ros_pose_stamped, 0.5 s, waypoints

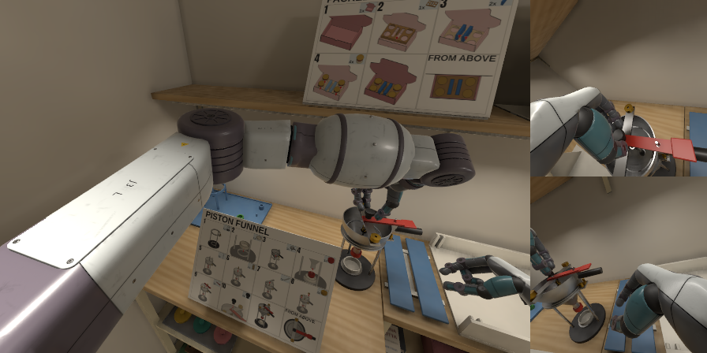R 518 -446 175, 27 71 -65, 93 -36 0, 10, tips 21 37 153, 23 80 154, 8 54 93. L 647 -259 288, 0 0 -100, -87 -49 0, 29, tips 21 -33 153, 30 -83 155, 6 -83 155. Base. Camera 139 9 696, 85 9 -52, 10 -99 0
right_pose: {position: {x: 0.5177, y: -0.4458, z: 0.1752}, orientation: {x: -0.749, y: -0.512, z: -0.346, w: 0.239}}
right_gripper: {position: 0.0099}
right_thumb: {thumb_x: 0.0210, thumb_y: 0.0367, thumb_z: 0.1532}
right_index: {index_x: 0.0232, index_y: 0.0797, index_z: 0.1545}
right_middle: {middle_x: 0.0081, middle_y: 0.0544, middle_z: 0.0928}
left_pose: {position: {x: 0.6473, y: -0.2587, z: 0.2877}, orientation: {x: -0.862, y: 0.506, z: -0.002, w: 0.001}}
left_gripper: {position: 0.0291}
left_thumb: {thumb_x: 0.0215, thumb_y: -0.0334, thumb_z: 0.1529}
left_index: {index_x: 0.0301, index_y: -0.0829, index_z: 0.1548}
left_middle: {middle_x: 0.0056, middle_y: -0.0830, middle_z: 0.1547}
base: {forward: 0.0000, left: 0.0000, turn_left: 0.000}

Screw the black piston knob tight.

right_pose: {position: {x: 0.5174, y: -0.4458, z: 0.1747}, orientation: {x: -0.749, y: -0.512, z: -0.345, w: 0.239}}
right_gripper: {position: 0.0101}
right_thumb: {thumb_x: 0.0210, thumb_y: 0.0364, thumb_z: 0.1532}
right_index: {index_x: 0.0230, index_y: 0.0795, index_z: 0.1544}
right_middle: {middle_x: 0.0080, middle_y: 0.0545, middle_z: 0.0930}
left_pose: {position: {x: 0.6473, y: -0.2579, z: 0.2868}, orientation: {x: -0.862, y: 0.507, z: 0.000, w: 0.003}}
left_gripper: {position: 0.0057}
left_thumb: {thumb_x: 0.0216, thumb_y: -0.0413, thumb_z: 0.1537}
left_index: {index_x: 0.0301, index_y: -0.0737, index_z: 0.1549}
left_middle: {middle_x: 0.0056, middle_y: -0.0737, middle_z: 0.1548}
